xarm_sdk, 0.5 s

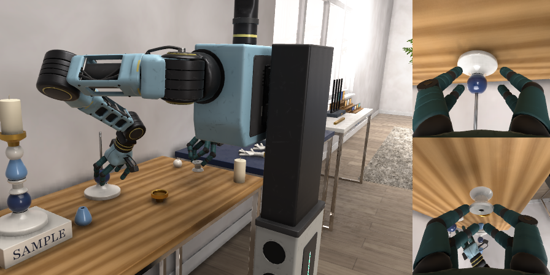R 337 -205 112, 12 60 -79, -98 19 0, 37, tips 19 -26 131, 19 27 131, -19 11 127, -19 -11 127. L 495 64 88, 54 -7 -84, 12 99 0, 63, tips 19 39 131, 19 -40 131, -19 -39 131, -19 39 131. Base. Camera -386 826 485, 54 -81 -23, -83 -56 3
right.set_servo_cartesian([337.3, -204.7, 112.2, -179.7, 38.0, -100.5])
right.set_gripper_position(278)
right.move_thumb(18.6, -26.0, 130.8)
right.move_index(18.6, 26.7, 130.8)
right.move_middle(-18.6, 11.2, 127.1)
right.move_ring(-18.6, -11.1, 127.1)
left.set_servo_cartesian([494.9, 63.7, 87.8, -180.0, 33.1, 173.0])
left.set_gripper_position(476)
left.move_thumb(18.8, 39.3, 130.9)
left.move_index(18.6, -39.5, 130.8)
left.move_middle(-18.6, -39.5, 131.0)
left.move_ring(-18.6, 39.4, 131.4)
base.move(0.0, 0.0, 0.0)

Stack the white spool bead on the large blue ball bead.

right.set_servo_cartesian([402.3, -132.3, 198.5, -180.1, 38.2, -106.2])
right.set_gripper_position(167)
right.move_thumb(18.6, -15.8, 128.5)
right.move_index(18.6, 10.6, 126.7)
right.move_middle(-18.6, 10.3, 126.7)
right.move_ring(-18.6, -10.3, 126.7)
left.set_servo_cartesian([455.1, 134.9, 102.3, -180.0, 30.8, 208.0])
left.move_index(18.6, -39.2, 130.8)
left.move_middle(-18.6, -39.9, 131.3)
left.move_ring(-18.6, 39.7, 131.4)
base.move(-0.2, 0.1, 0.0)
